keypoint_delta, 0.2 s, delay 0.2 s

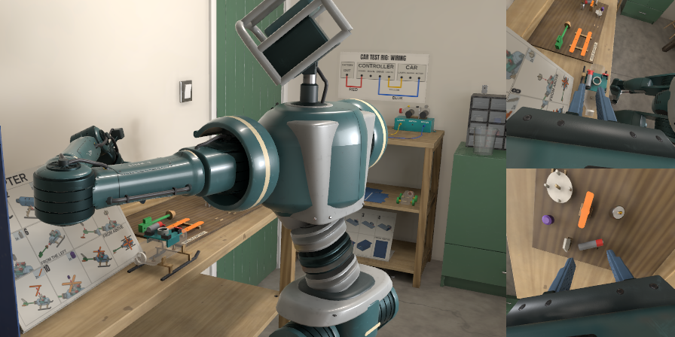R -83 506 1796, 0 100 1, -100 0 -5, 59. L -265 371 1223, 30 72 63, 90 0 -43, 21. Base. Camera 1423, 0 24 97, 100 -2 0

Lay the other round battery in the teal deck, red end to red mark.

R495527490499501502499500501 L500500500 B500500500
